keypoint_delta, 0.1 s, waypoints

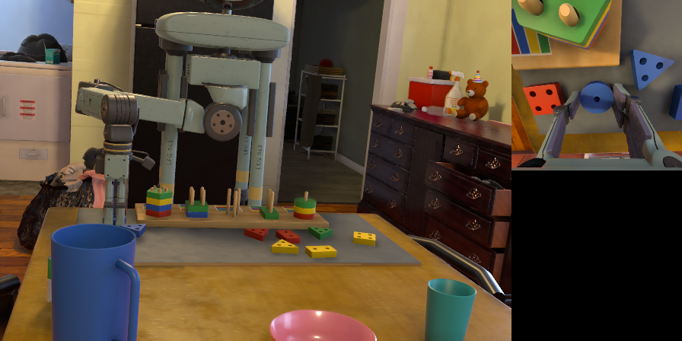R -294 423 1423, 0 100 0, 17 0 -98, 52. Base. Camera 451, 2 20 98, 100 -8 0

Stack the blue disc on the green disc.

R505469502500500492498500507 B501500500
